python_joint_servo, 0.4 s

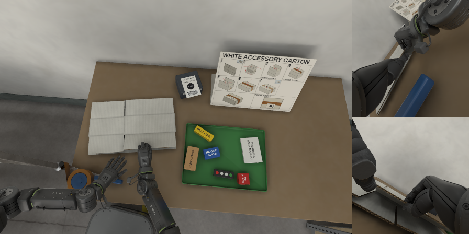R joints 27 32 -62 79 -84 -28 139, 591 -95 54, 68 37 -64, 65 10 75, 0, tips 12 23 103, 17 33 102, 4 37 103, -11 38 102, -24 40 92. L joints 35 22 -79 107 -1 -76 65, 430 -19 38, 11 2 -99, -95 29 -10, 22, tips 47 -88 62, 22 -117 85, 4 -127 87, -14 -122 82, -34 -103 71. Torso joints 753. Base. Camera 431 -308 1066, 31 7 -95, 22 -98 0
right.servo_j([0.465, 0.553, -1.087, 1.387, -1.464, -0.482, 2.429])
right.gripper.move(0.000)
right.move_thumb(0.012, 0.023, 0.103)
right.move_index(0.017, 0.033, 0.102)
right.move_middle(0.004, 0.037, 0.103)
right.move_ring(-0.011, 0.038, 0.102)
right.move_little(-0.024, 0.040, 0.092)
left.servo_j([0.611, 0.386, -1.374, 1.873, -0.025, -1.319, 1.141])
left.gripper.move(0.022)
left.move_thumb(0.047, -0.088, 0.062)
left.move_index(0.022, -0.117, 0.085)
left.move_middle(0.004, -0.127, 0.087)
left.move_ring(-0.014, -0.122, 0.082)
left.move_little(-0.034, -0.103, 0.071)
torso.move(0.753)
base.move(0.000, 0.000, 0.000)

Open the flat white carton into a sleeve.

right.servo_j([0.463, 0.553, -1.083, 1.388, -1.442, -0.474, 2.409])
right.move_thumb(0.019, 0.060, 0.083)
right.move_index(0.014, 0.016, 0.090)
right.move_middle(0.005, 0.024, 0.093)
right.move_little(-0.023, 0.041, 0.092)
left.servo_j([0.616, 0.263, -1.376, 1.643, -0.042, -1.211, 1.141])
left.gripper.move(0.023)
left.move_index(0.022, -0.120, 0.082)
left.move_middle(0.004, -0.128, 0.085)
